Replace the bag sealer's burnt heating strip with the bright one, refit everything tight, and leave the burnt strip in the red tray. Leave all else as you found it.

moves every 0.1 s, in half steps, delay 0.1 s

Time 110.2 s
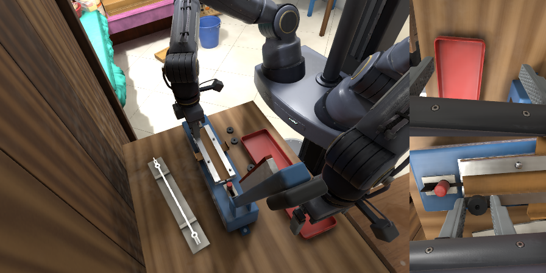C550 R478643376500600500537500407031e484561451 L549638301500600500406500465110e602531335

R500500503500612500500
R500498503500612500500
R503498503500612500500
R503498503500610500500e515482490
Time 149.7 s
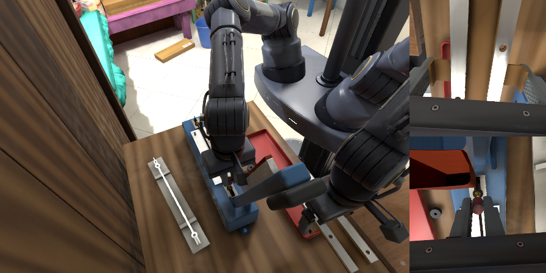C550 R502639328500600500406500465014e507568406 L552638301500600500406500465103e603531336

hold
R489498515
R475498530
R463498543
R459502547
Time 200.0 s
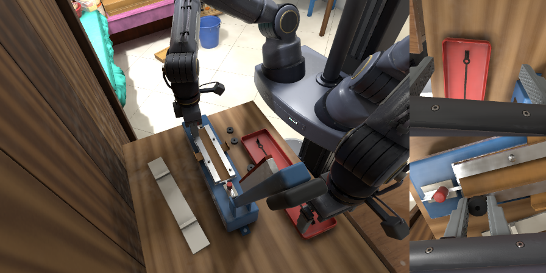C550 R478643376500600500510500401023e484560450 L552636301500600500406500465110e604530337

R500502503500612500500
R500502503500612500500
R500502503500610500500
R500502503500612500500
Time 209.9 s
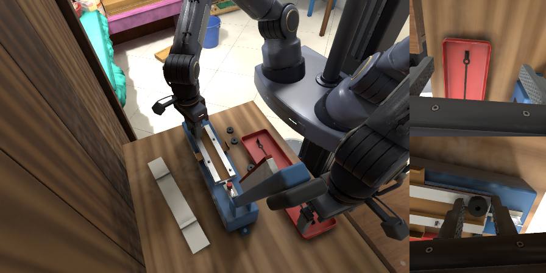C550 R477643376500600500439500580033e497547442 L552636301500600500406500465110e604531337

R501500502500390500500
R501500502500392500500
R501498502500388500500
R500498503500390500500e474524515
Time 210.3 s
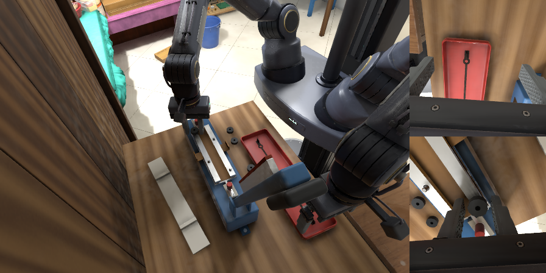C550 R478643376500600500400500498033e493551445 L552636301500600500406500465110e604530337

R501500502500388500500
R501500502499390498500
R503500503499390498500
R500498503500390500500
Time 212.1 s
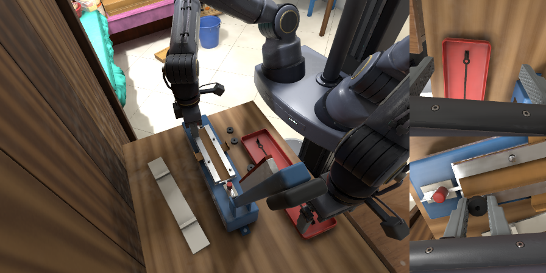C550 R477643376500600500510500401024e484561450 L552636301500600500406500465110e604530337

R501500502500612500500
R501500502500610500500
R501500502500610500500e518482490
R501500502500610500500
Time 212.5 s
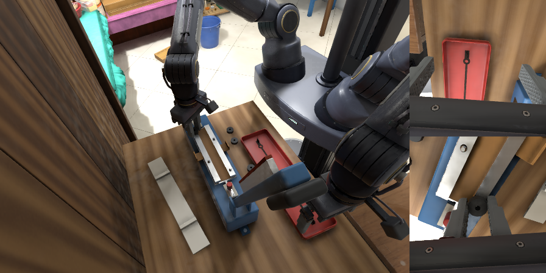C550 R477643376500600500433500425024e488555448 L552636301500600500406500465110e604530337

R501500502500610500500
R501500502500614500500
R501500502500612500500e518484487
R501500502500610500500
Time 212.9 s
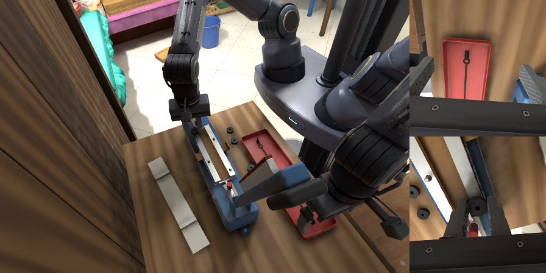C550 R477643376500600500400500500024e493551445 L552636301500600500406500465110e604530337

R501500502500610500500
R501500502501612502500
R501500502501610502500
R501500502500610500500
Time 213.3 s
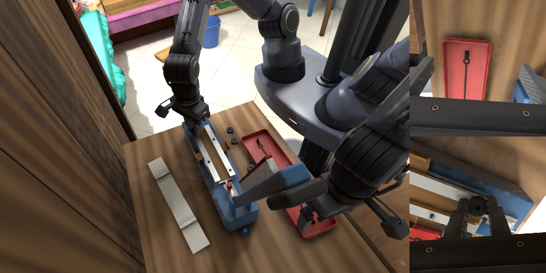C550 R478643376500600500425500566024e498547442 L552636301500600500406500465110e604530337

R501500502500610500500e520490483
R501500502500610500500
R500500503500610500500
R500500503500610500500
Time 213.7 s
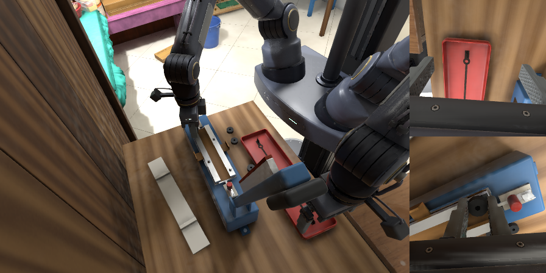C550 R478643376500600500509500600024e503544438 L552636301500600500406500465110e604530337

R500500503502610499500
R501500502502610499500
R501500502501610502500e524494479
R501500502501602502510
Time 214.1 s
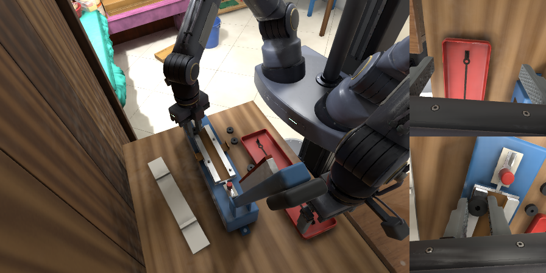C550 R478644376500600499573500568024e509541433 L552636301500600500406500465110e604530337

R503500503500568500500
R503500503500522500500
R500500503500464500500
R500498503500414500500
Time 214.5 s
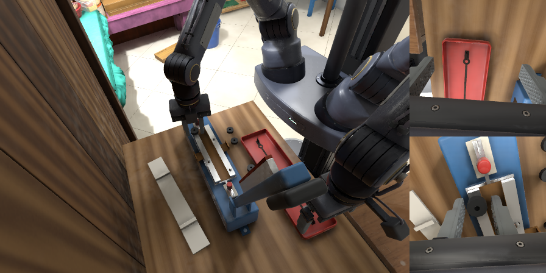C550 R478644376500600500599500514034e512540431 L552636301500600500406500465110e604530337

R500498503500394500500
R500498503500392500500
R500498503500394500500
R501498502500392500500
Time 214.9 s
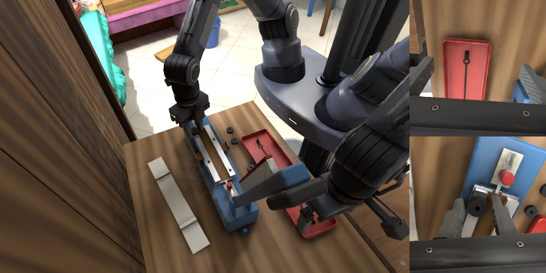C550 R478644376500600500565500576034e507542434 L552636301500600500406500465110e604530337

R501498502500390500500
R500500503500390500500e469516522
R500500503500392500500
R503500503499394498500
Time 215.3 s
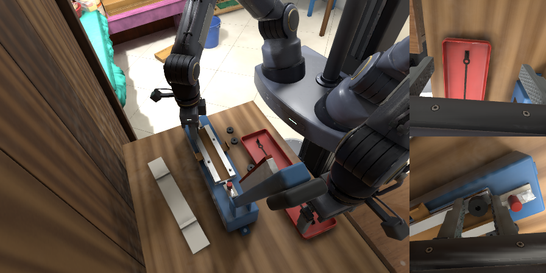C550 R477644376500600500489500599034e501545439 L552636301500600500406500465110e604530337

R501498502499392498500
R500498503500392500500
R501500502500394500500
R503500503500390500500
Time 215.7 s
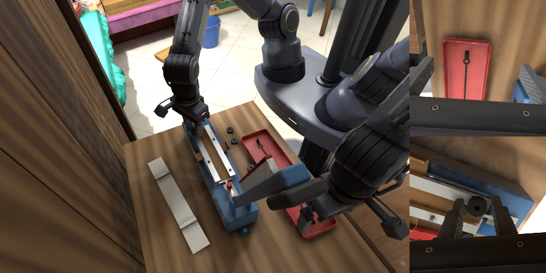C550 R477644376500600500421500561034e496548443 L552636301500600500406500465110e604530337

R501498502500394500500e474522515
R501498502500392500500
R500500503500390500500
R501500502500390500500
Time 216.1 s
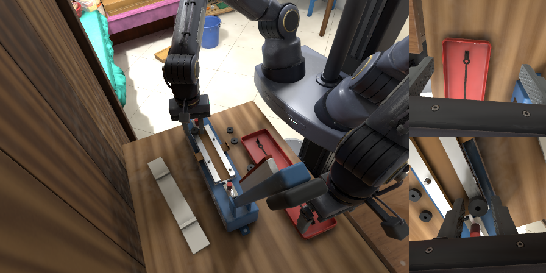C550 R478644376500600500401500484034e491552446 L552636301500600500406500465110e604530337

R503498503500392500500
R501498502499392498500
R500498503500392500500e478528514
R501500502498392501500
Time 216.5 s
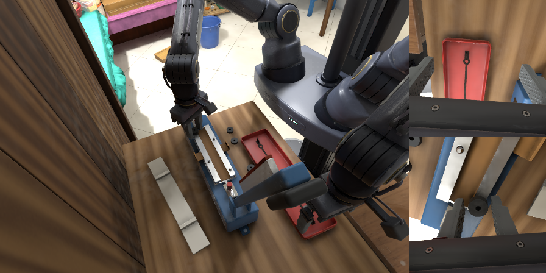C550 R478644376500600500445500417034e487556448 L552636301500600500406500465110e604530337

R501500502500392500500
R501498502500390500500
R501498502500394500500
R501500502499400498478
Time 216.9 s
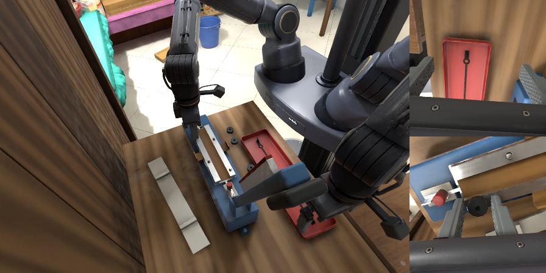C550 R477644376500600500523500403034e483562450 L552636301500600500406500465110e604530337

R500500503500432500500
R500500503500468500500e493512504
hold
hold
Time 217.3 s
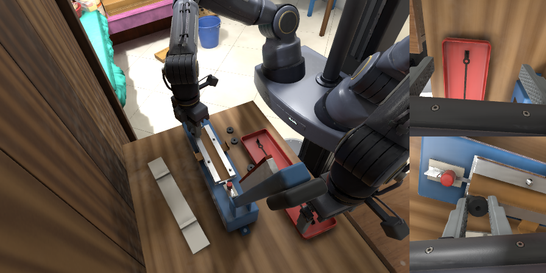C550 R477644376500600500567500426025e481565451 L552636301500600500406500465110e604530337

hold
hold
R501498502500546500500
R501498502500592500500
R501498502500608500500e513480494
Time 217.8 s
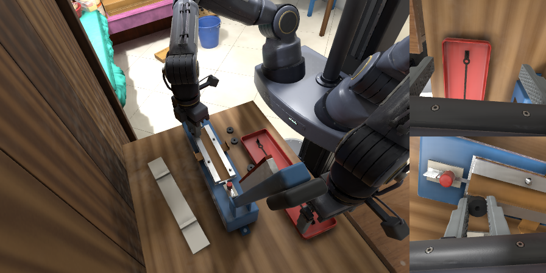C550 R477644376500600500566500424022e482564451 L552636301500600500406500465110e604530337

R501498502500608500500
R501498502498608501500
R501498502498608501500
R501498502500610500500
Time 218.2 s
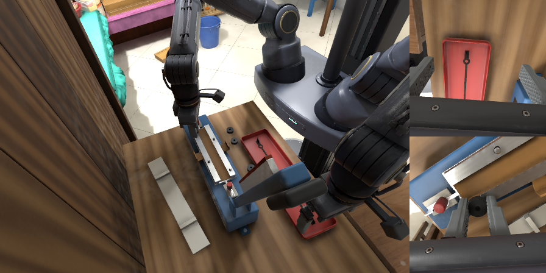C550 R477644376500600500481500402022e485559449 L552636301500600500406500465110e604530337

R501498502500610500500e515482490
R501498502500610500500
R501498502500610500500
R501498502500610500500
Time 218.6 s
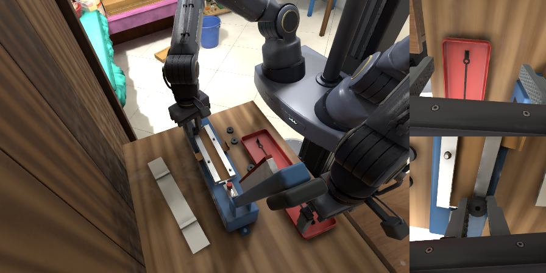C550 R477644376500600500416500446022e489554447 L552636301500600500406500465110e604530337

R501498502501608502500
R501498502501608502500e518486487
R501498502500608500500
R501498502500610500500
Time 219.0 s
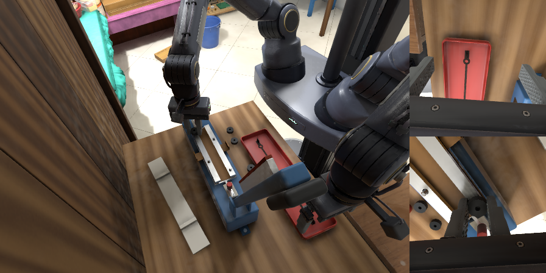C550 R477644376500600500401500515022e493550444 L552636301500600500406500465110e604530337

R501498502500608500500
R501498502500608500500
R501498502500604500500
R501498502500582500500
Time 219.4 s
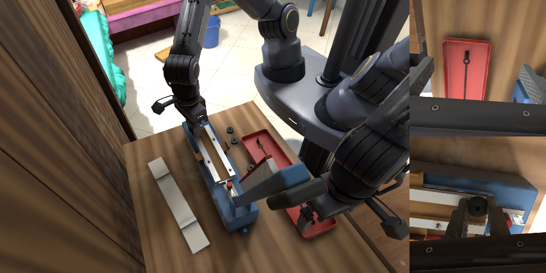C550 R477644376500600500452500588022e499546441 L552636301500600500406500465110e604530337

R501498502500556500500
R501498502500546500500
R501498502500544500500
R501498502500544500500
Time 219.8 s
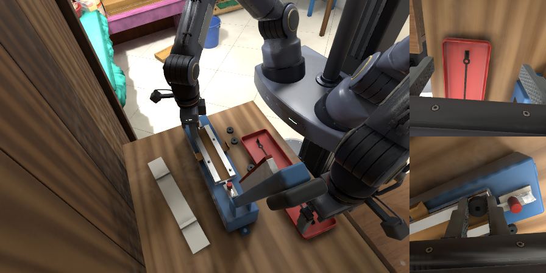C550 R477644376500600500496500600022e502544438 L552636301500600500406500465110e604530337

R501498502500542500500e505498496
R501498502500542500500
R501498502500542500500
R501498502500534500500
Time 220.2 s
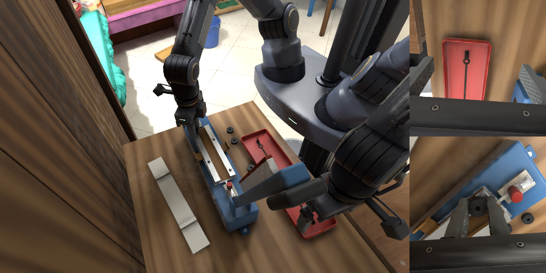C550 R477644376501600500532500595022e504544437 L552636301500600500406500465110e604530337

R501498502500522500500
R500498503500516500500
R501498502500496500500
hold
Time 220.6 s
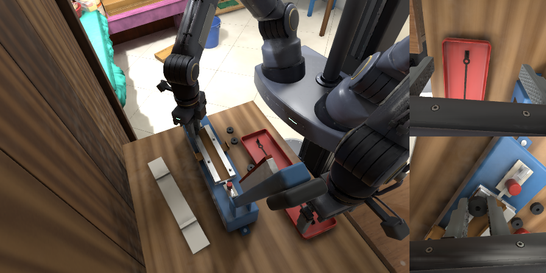C550 R478644376501600500548500588022e505543436 L552636301500600500406500465110e604530337

hold
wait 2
R501498502500498500514
hold
hold
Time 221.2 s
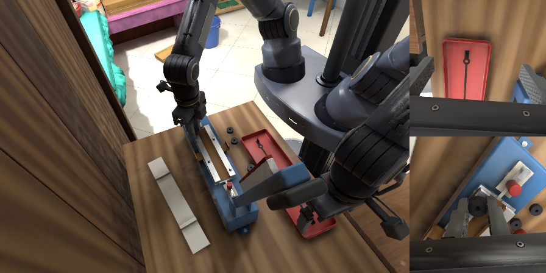C550 R478644376501600500546500589022e505543436 L552636301500600500406500465110e604530337

hold
hold
hold
R501494504
R501478504
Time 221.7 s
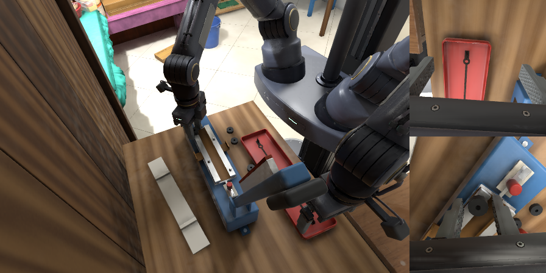C550 R478644375501600500545500589036e505543436 L552636301500600500406500465110e604530337

R508466506500496500500
R527468519500486500500
R550482533500474500503
R572492546498460501500
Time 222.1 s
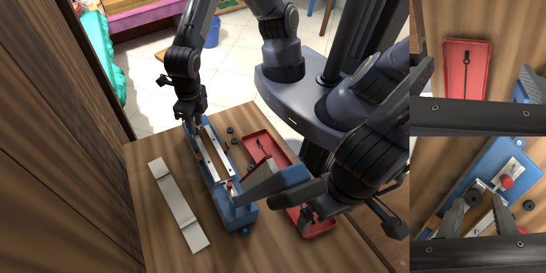C550 R480638377501600500541499591036e507540439 L552636301500600500406500465110e604530337

R586500555500446500500
R588508558500434500500
R582524553500430500500
R557552538500440500500
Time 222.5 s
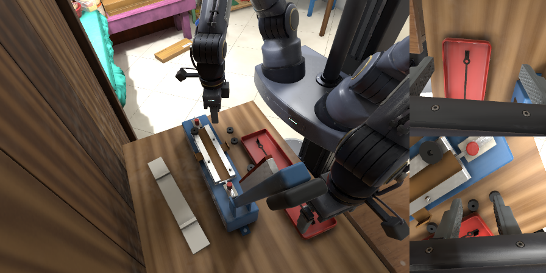C550 R495638386500600500510500599039e513533449 L552636301500600500406500465110e604530337

R534572523500452500500
R515572511502468499500
R504558505502482499500e471528470
R503542503e477522477
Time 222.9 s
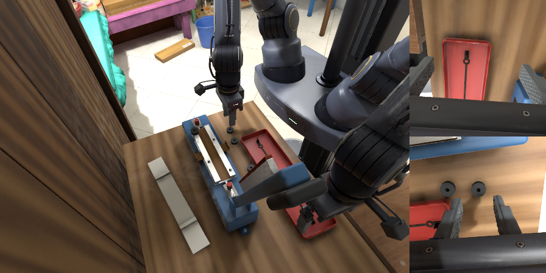C550 R506652393500600500467500594039e510536446 L552636301500600500406500465110e604530337

R503526503
R501512502
hold
hold
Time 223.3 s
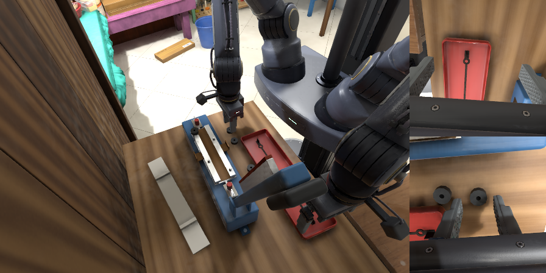C550 R506659393500600500464500593039e507539442 L552636301500600500406500465110e604530337

R500514503
R501530504
R501532504497500500500
R500524503
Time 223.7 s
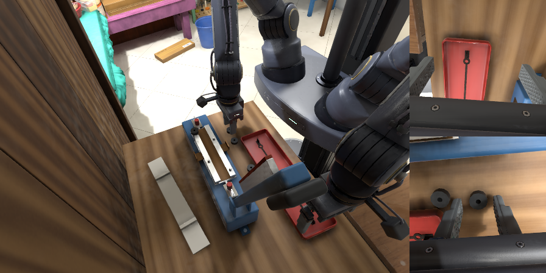C550 R506662393500600500464500593039e506541440 L552636301500600500406500465110e604530337

hold
R501502502
hold
R500500503500500500473
